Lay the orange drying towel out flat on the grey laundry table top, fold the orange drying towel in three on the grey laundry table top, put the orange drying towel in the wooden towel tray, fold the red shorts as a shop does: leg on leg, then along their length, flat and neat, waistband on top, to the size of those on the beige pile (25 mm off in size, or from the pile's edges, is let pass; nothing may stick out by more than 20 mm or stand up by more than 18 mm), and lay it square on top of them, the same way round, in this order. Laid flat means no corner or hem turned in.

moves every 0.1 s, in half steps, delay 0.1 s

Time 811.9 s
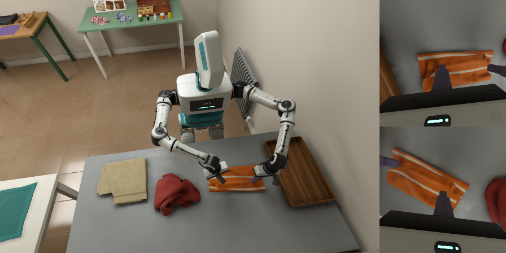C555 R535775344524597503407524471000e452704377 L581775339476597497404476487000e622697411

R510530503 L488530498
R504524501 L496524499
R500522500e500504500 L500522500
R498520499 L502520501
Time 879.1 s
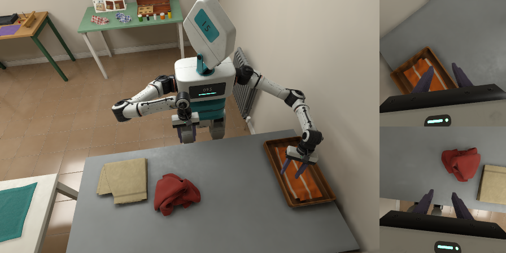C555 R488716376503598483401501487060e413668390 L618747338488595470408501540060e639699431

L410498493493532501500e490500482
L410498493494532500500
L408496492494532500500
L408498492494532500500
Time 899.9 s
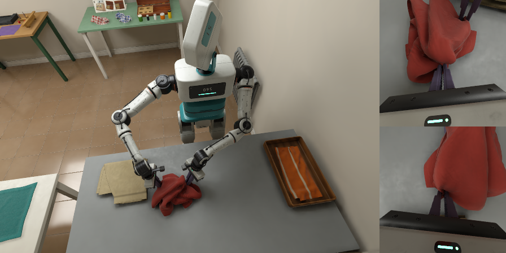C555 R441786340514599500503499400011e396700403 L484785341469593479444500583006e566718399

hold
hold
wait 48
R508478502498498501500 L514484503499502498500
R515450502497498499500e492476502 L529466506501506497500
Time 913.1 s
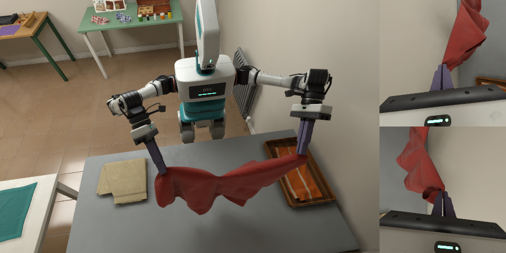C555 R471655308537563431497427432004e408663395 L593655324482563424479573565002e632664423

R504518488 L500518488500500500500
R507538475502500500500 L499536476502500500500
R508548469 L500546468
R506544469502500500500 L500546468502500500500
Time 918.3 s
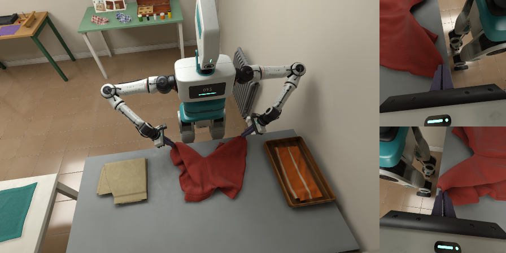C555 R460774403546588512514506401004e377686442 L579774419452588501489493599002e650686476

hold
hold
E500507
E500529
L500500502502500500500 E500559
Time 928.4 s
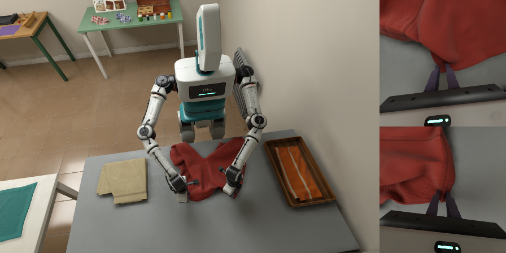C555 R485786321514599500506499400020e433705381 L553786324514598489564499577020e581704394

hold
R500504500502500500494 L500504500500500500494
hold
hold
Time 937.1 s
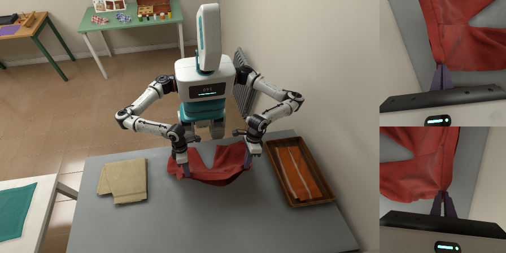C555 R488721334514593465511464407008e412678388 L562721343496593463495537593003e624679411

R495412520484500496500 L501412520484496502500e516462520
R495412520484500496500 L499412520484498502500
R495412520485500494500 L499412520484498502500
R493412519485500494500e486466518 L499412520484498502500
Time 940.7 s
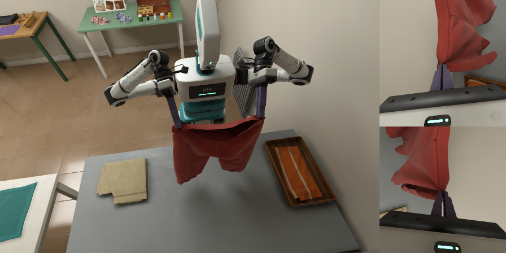C555 R483647350525563427502424435006e408652400 L563647360495563423485576563003e625649424

hold
hold
hold
hold
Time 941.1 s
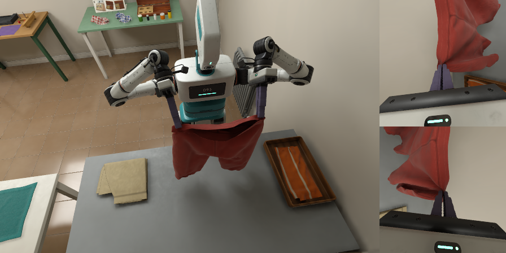C555 R483647350525563427502424435006e408652400 L563647360495563423485576563003e625649424

hold
hold
hold
hold
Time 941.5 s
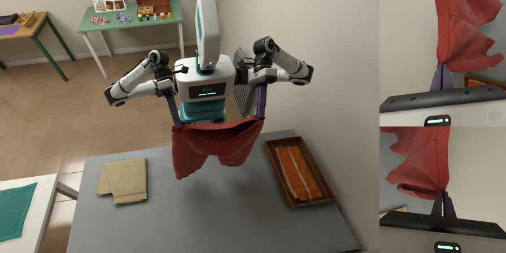C555 R483647350525563427502424435006e408652400 L563647360495563423485576563003e625649424

hold
hold
hold
hold
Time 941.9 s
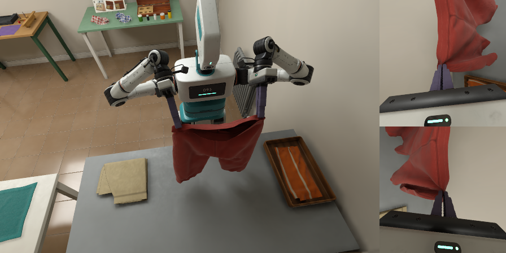C555 R483647350525563427502424435006e408652400 L563647360495563423485576563003e625649424

hold
hold
hold
hold
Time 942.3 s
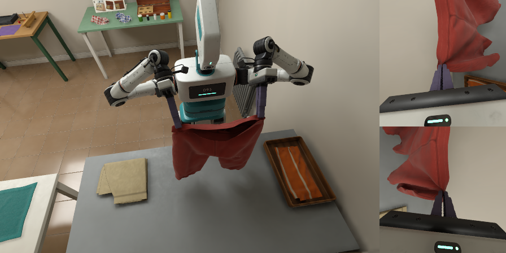C555 R483647350525563427502424435006e408652400 L563647360495563423485576563003e625649424

hold
hold
hold
hold
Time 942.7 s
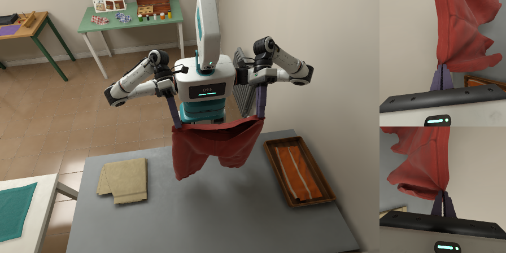C555 R483647350525563427502424435006e408652400 L563647360495563423485576563003e625649424

hold
hold
hold
hold
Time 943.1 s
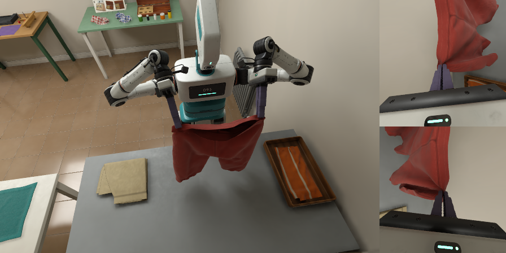C555 R483647350525563427502424435006e408652400 L563647360495563423485576563003e625649424

hold
hold
hold
hold
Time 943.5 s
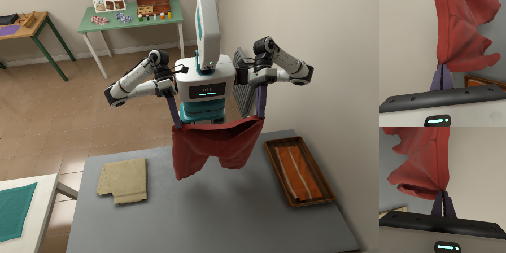C555 R483647350525563427502424435006e408652400 L563647360495563423485576563003e625649424

hold
hold
hold
hold
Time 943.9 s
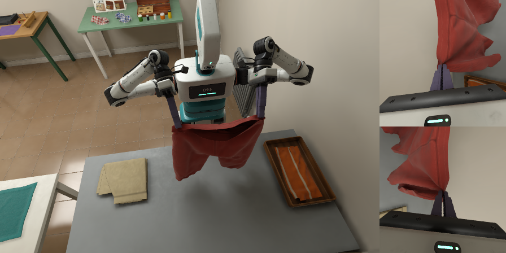C555 R483647350525563427502424435006e408652400 L563647360495563423485576563003e625649424

hold
B499500500
B493500500
B482500500
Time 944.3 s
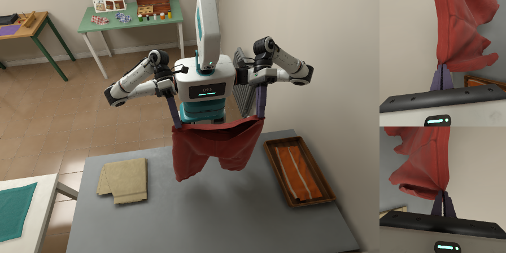C555 R483647350525563427502424435006e408652401 L563648361495564423485576563003e625649425

B469500500
B458500500
B449500499
B442500499
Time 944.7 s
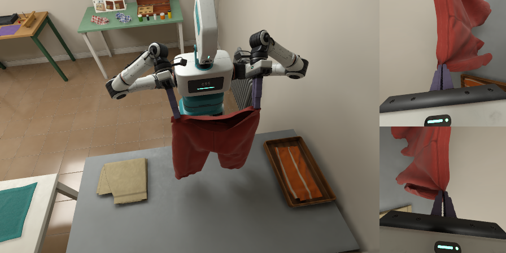C555 R481647368525563427502424435006e406652418 L560647378495563423485576563003e623649442

B438500499
B437500500
B439500500
B443500500
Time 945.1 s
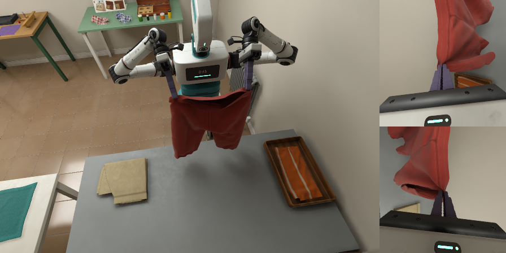C555 R477647396525563427502424435006e402652446 L557647406495563423485576563003e619649469

B450500499
B459500499
B470500500
B483500500
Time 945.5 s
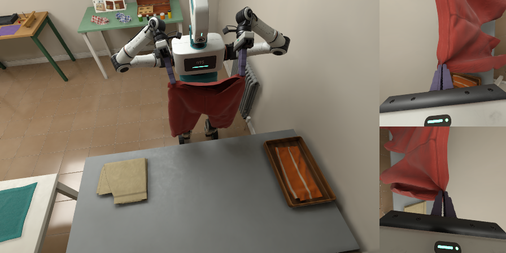C555 R475647413525563426502424435006e400652462 L554647423495563423485576563003e617649484

hold
hold
hold
hold
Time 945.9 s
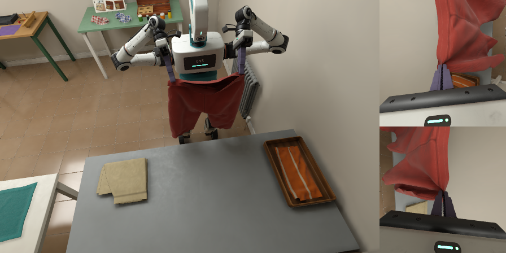C555 R475647415525563427502424435006e399652466 L554647425495563423485576563003e617649489

hold
hold
hold
R495516524504498499500 L499516524504502502500e516498520
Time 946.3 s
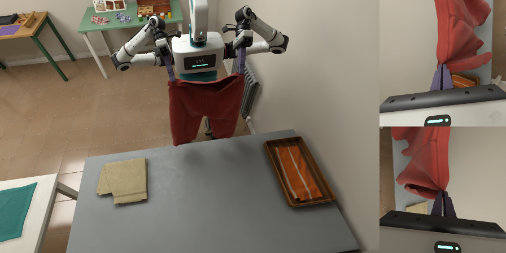C555 R475647415525563427502424435006e399652466 L554647425495563423485576563003e617649489

R490532547511496495500 L498532550509504507500e528500534
R487536557513496494500 L498536560511504509500
R485538555513496496500 L499536558511504509500
R486540551515496496500 L499540554511504507500
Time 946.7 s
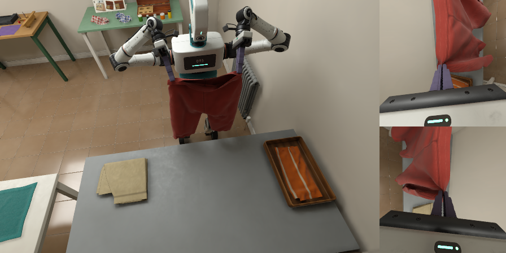C555 R472655426530567432501429430006e393656469 L553655437489568427483571569003e623651495

R488542549515496496500 L497542552513502508500
R492562531514498498500 L500562534513502506500
R497584510514498502500 L502584512514502502500
R498594498514498504500 L502594498514502502500e519540506
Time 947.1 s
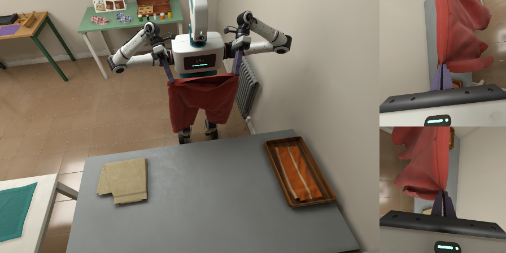C555 R470666433532573439501436423006e389660471 L553666444485573433481565574003e626655497

R498596498514500502500 L502596496516502502500e519540508
R498596500514500502500 L504596501514502502500e519542510
R496594499514498504500 L504596501514500500500
R496594498514498504500e482530516 L504596499514500500500
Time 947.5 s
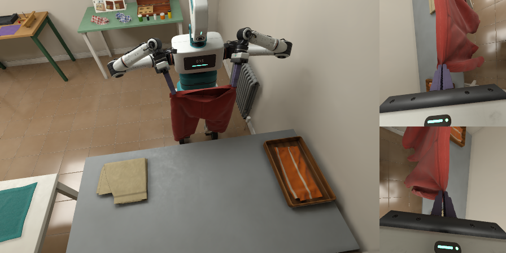C555 R470689433531580449504445417006e384672474 L553689444483580442482555582003e631667499

R496596498514498502500 L502596498514502500500
R498596500514498502500 L504596501514502502500
R498596498514500504500 L504594499512502502500
R497590490510500503500 L505590491510500499500
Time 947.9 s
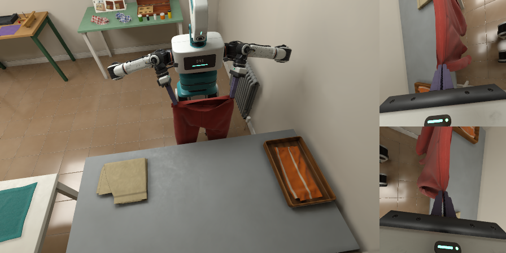C555 R470708433531585457505453412006e381677476 L553708444481585450482547587003e633674500

R498584482505500505500 L504586482506500497500
R499582478503500504500 L505582478504500497500
R501582476503500504500 L507582479504500497500
R501582478 L507582479504500497500
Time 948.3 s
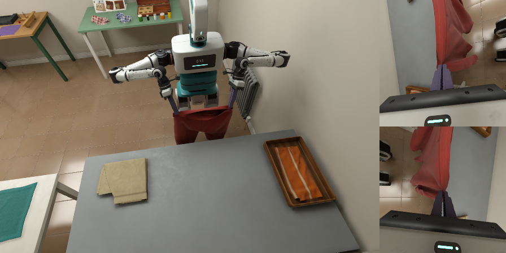C555 R471729429529588462507458409005e381685475 L554729440482588455483542589003e634684499

R499582478501502504500 L505582476504500497500
R499582476503502504500e512524487 L505582476504498497500
R501584476503500504500e514524486 L507584479504498497500
R501584478503500504500e514524486 L507584479504500497500
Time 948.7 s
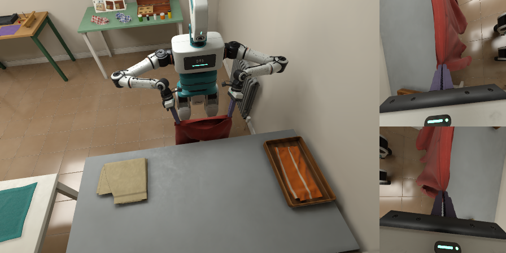C555 R471747425527590464508461408005e383691473 L554747436484590459483539591003e633691497

R499576480503500504500 L505578478
R498546486 L504548486502500498500
R499518494 L505516495
hold
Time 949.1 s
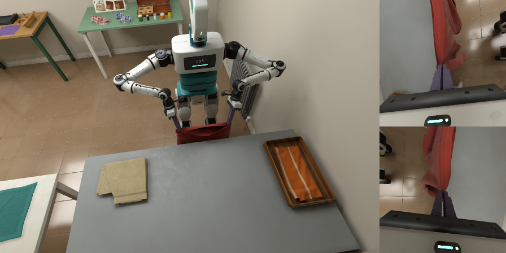C555 R472757422526591466508463407005e384695472 L555757433484591461484537592003e632696496

R496500498
E500502
E500517
E500543
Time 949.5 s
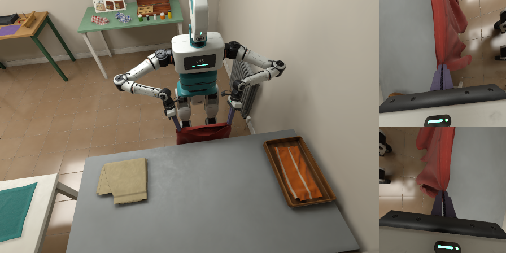C555 R472757422526590466508463407005e384695472 L555757433484591461484537592003e632696496

E500567
E500575
E500559
hold
